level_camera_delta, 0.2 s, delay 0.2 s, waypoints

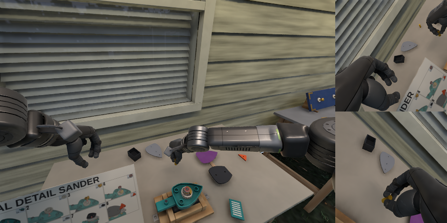R 39 469 419, 0 100 1, -47 -1 88, 1, tips 15 39 124, 24 54 126, 6 56 125, -10 43 56, -22 42 51. L -224 291 266, 0 100 0, -17 0 -99, 19, tips 15 -30 124, 24 -63 125, 7 -64 125, -10 -41 66, -21 -39 60. Base. Camera 614, 0 46 89, 100 0 0

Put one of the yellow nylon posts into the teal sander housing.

R498499410499507500499t503515495i497491496m500493497r500500500l501499500 L501500500500500500499t500500500i500499501m500500500r500500500l501500500 B501499500
